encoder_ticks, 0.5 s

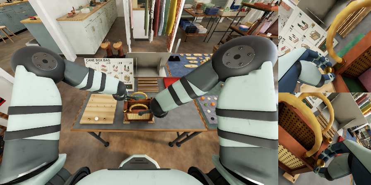R joints 134 1 43 132 50 21 34, 425 -88 149, 0 -1 -100, 100 -10 0, 16, tips 13 24 104, 20 52 105, 5 54 105, -8 34 55. L joints 128 7 39 113 45 16 12, 514 92 148, 0 0 -100, -100 -9 0, 14, tips 13 -26 104, 21 -51 105, 4 -54 104, -9 -36 47. Torso joints 744. Base. Head 0 50. Camera 131 0 681, 64 0 -77, 0 -100 0
3578,2064,2533,3549,2622,2287,2430,16,13,24,104,20,52,105,5,54,105,-8,34,55,3506,2128,2494,3329,2556,2230,2190,14,13,-26,104,21,-51,105,4,-54,104,-9,-36,47,744,0,0,2048,2047,2621

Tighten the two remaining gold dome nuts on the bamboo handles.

3577,1982,2560,3500,2701,2163,2647,0,15,42,98,19,44,101,4,45,101,-8,34,50,3517,2216,2452,3350,2399,2238,1913,0,15,-34,102,19,-45,104,5,-51,104,-9,-36,47,744,0,0,2048,2049,2621
